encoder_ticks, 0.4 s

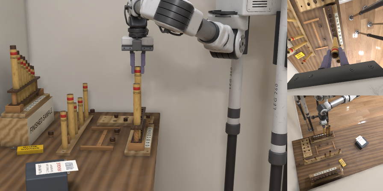R joints -44 107 74 137 67 88 15, 513 -151 1031, 0 -1 -100, -94 33 -1, 23. Torso joints 656. Base. Camera 898 1299 1308, -26 -93 -24, -96 27 -1
1546,3264,2888,3602,2811,3048,2217,23,656,0,0,2048

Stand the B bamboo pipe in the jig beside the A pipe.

1539,3254,2898,3608,2825,3047,2221,20,656,0,0,2048
